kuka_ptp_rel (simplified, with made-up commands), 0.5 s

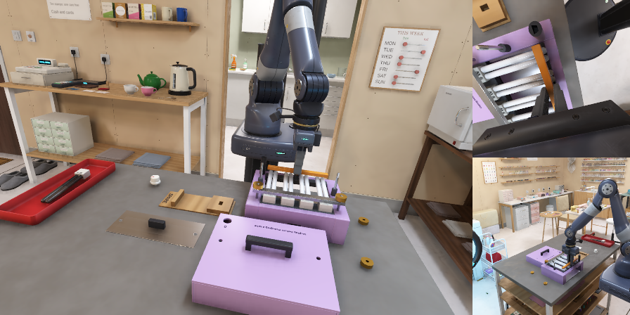R joints -23 31 108 0 41 113, 390 139 978, 0 0 -100, -100 -1 0, 13. Torso joints 591. Base. Camera 1094 84 1290, -91 -16 -39, -20 98 6

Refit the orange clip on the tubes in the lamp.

PTP_REL {A1 0.19, A2 0.44, A3 0.21, A4 0.38, A5 -0.87, A6 -0.49}
GRIP(6.4)
